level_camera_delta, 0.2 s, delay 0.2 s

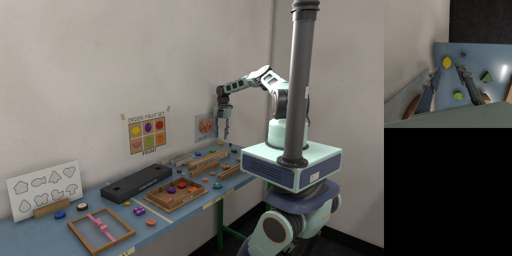R 175 465 1594, -3 99 10, 89 7 -45, 45. Base. Camera 1333, 0 25 97, 100 1 0

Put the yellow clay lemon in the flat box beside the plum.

R497502505502500500500 B500500500
